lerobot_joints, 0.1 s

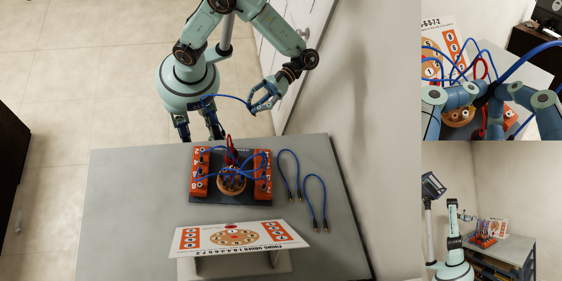R joints -36 15 104 -68 101 -118, 422 34 355, 23 -94 -27, -93 -13 -33, 6, tips 0 -14 145, 6 8 144, -4 8 142. Torso joints 272. Base. Camera 906 -359 1213, -44 21 -87, 44 90 0
{"j1.pos": -36.3, "j2.pos": 14.8, "j3.pos": 103.9, "j4.pos": -67.7, "j5.pos": 100.8, "j6.pos": -118.5, "grip.pos": 4, "thumb_x.pos": 0.0, "thumb_y.pos": -14.1, "thumb_z.pos": 145.4, "index_x.pos": 6.5, "index_y.pos": 8.2, "index_z.pos": 144.3, "middle_x.pos": -4.1, "middle_y.pos": 7.7, "middle_z.pos": 142.4, "t1.pos": 272.2, "forward.pos": 0.0, "left.pos": 0.0, "turn_left.pos": 0.0}

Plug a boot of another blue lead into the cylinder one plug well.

{"j1.pos": -36.8, "j2.pos": 16.2, "j3.pos": 105.1, "j4.pos": -67.0, "j5.pos": 100.2, "j6.pos": -115.9, "grip.pos": 15, "thumb_x.pos": 0.0, "thumb_y.pos": 13.3, "thumb_z.pos": 128.2, "index_x.pos": -19.7, "index_y.pos": -11.9, "index_z.pos": 119.5, "middle_x.pos": 18.0, "middle_y.pos": -10.3, "middle_z.pos": 120.8, "t1.pos": 272.2, "forward.pos": 0.1, "left.pos": -0.2, "turn_left.pos": 0.0}
